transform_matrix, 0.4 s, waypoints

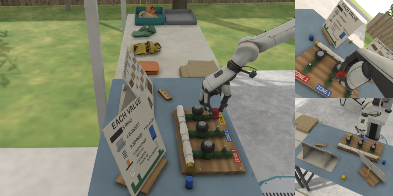R 610 39 1016, -11 -2 -99, 99 5 -11, 20, tips 21 45 176, 34 86 178, 8 87 177, -14 61 79, -31 59 72. Base. Camera 887 1140 1723, 2 -86 -51, -100 -2 -1
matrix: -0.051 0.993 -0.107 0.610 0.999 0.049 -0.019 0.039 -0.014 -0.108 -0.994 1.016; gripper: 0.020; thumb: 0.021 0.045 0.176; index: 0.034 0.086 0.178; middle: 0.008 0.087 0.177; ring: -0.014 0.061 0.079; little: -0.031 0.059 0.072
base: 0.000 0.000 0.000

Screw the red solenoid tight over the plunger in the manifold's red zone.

matrix: -0.210 0.967 -0.141 0.597 0.978 0.208 -0.029 0.176 0.001 -0.144 -0.990 1.000; gripper: 0.006; thumb: 0.022 0.056 0.173; index: 0.033 0.079 0.176; middle: 0.008 0.082 0.175; ring: -0.014 0.062 0.079; little: -0.030 0.059 0.073
